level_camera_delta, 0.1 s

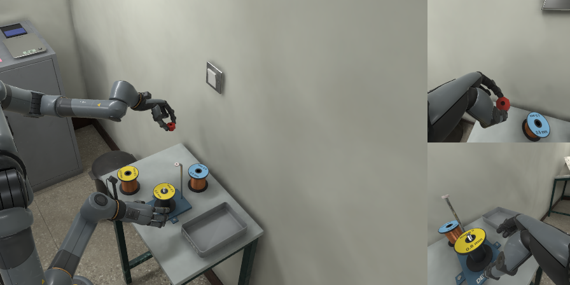R -151 1100 875, 31 69 66, 91 -1 -41, 77, tips 17 0 124, 28 94 125, 6 94 124, -17 94 121. L -120 953 1154, 50 81 -29, -38 -10 -92, 14, tips 17 -26 123, 25 -68 125, 6 -45 63, -14 -43 56. Camera 1184, 3 67 74, 100 -5 0

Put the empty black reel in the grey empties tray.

R509510519500500500499t500500499i500498500m500499500r500499500 L500500500500500500486t502490498i499510498m500500500r500500500
